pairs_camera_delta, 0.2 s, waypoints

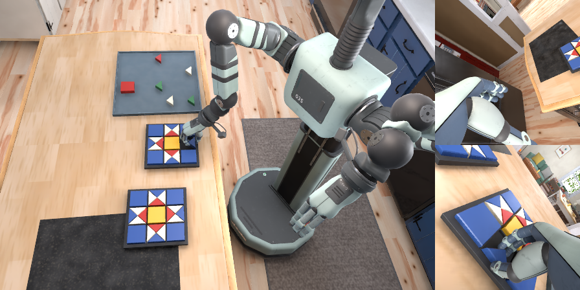R -96 -12 1201, -6 56 83, -98 10 -14, 17, tips 13 24 105, 20 54 105, 5 54 106, -9 36 46. L 196 139 660, -8 57 82, 82 -43 38, 81, tips 13 10 103, 18 -89 104, 3 -89 105, -11 -90 102. Base. Camera 1021, 8 -56 -82

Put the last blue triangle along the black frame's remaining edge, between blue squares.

R: position x=+0 y=+1 z=+0 rotation rx=+0.0 ry=+0.1 rz=+0.0 grip=-15 thumb thumb_x=+0 thumb_y=+4 thumb_z=-1 index index_x=-1 index_y=-3 index_z=-1 middle middle_x=+0 middle_y=-2 middle_z=-1 ring ring_x=+0 ring_y=+0 ring_z=+0 | L: position x=+0 y=+0 z=+0 rotation rx=+0.0 ry=+0.1 rz=-0.1 | base forward=+0 left=+0 turn_left=+0.0
